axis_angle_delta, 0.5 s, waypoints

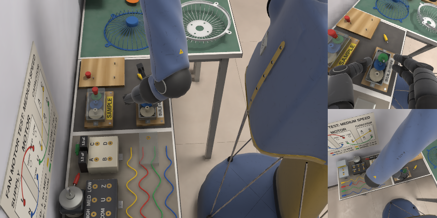R 497 -14 85, 14 -61 -78, -92 -37 13, 56, tips 0 -40 177, 15 39 178, -15 38 178. Base. Camera 402 841 1093, 3 -62 -79, -100 -5 0

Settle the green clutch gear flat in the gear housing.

position: 0.4 -1.8 -2.5; rotation: 0.94 0.33 -0.07 3.9; gripper: 2.3; thumb: 0.0 2.2 -0.4; index: 0.0 -1.7 -0.3; middle: 0.0 -1.7 -0.3
base: 0.0 0.0 0.0
